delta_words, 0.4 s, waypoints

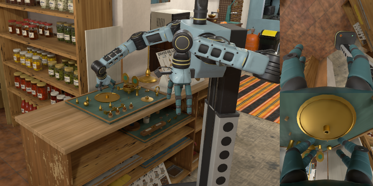R -200 671 1759, 14 79 60, -97 0 23, 55, tips 19 -35 131, 19 36 131, -19 35 131, -19 -35 131. L 142 416 954, 0 100 0, -16 0 99, 112, tips 19 66 131, 19 -66 131, -19 -66 131, -19 66 131. Base. Camera 751, 1 37 93, 100 -1 0

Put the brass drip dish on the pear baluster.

R down 34 away 10 tipaway 0 close 38t500516498i500480497m500480497r500519497 L right 0 tipaway 0 B500500500
